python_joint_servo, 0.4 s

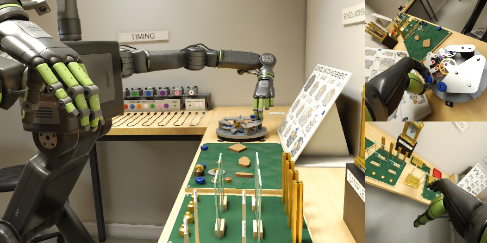R joints -17 79 59 116 86 -97 16, 350 -456 255, 0 0 -100, 100 0 0, 96, tips 15 -12 123, 21 106 124, 4 106 125, -13 107 122, -28 104 102. L joints 92 57 -106 39 137 -94 -109, 489 480 67, 0 -1 -100, -2 100 -1, 17, tips 15 -31 125, 24 -62 125, 6 -63 125, -10 -43 56, -22 -42 51. Torso joints 432. Base. Camera 684 -835 344, -36 91 -21, 93 35 -5
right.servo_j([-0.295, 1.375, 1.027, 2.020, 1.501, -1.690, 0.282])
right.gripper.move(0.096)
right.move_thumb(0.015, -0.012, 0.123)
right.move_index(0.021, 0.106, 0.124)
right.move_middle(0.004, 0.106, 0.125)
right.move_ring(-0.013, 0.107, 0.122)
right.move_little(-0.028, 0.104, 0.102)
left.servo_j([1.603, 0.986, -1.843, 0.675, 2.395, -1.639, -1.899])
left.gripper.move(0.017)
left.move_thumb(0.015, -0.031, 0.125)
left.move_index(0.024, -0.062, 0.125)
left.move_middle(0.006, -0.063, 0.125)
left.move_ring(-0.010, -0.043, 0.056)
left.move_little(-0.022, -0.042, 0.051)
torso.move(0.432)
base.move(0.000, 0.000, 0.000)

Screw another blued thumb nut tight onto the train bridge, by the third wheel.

right.servo_j([-0.297, 1.369, 1.026, 2.023, 1.497, -1.689, 0.281])
left.servo_j([1.680, 1.227, -1.879, 1.082, 2.345, -1.212, -1.365])
left.gripper.move(0.024)
left.move_thumb(0.015, -0.027, 0.125)
left.move_index(0.023, -0.066, 0.125)
left.move_middle(0.006, -0.067, 0.125)
torso.move(0.434)
